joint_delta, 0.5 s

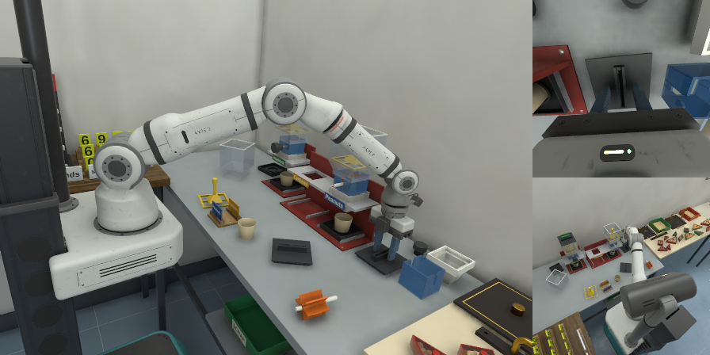R joints 31 61 64 0 55 -29, 655 -357 33, 0 0 -100, -3 -100 0, 40. Torso joints 454. Base. Camera -147 -845 585, 56 74 -38, 82 -57 7

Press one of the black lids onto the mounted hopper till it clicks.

R500505498500497500460
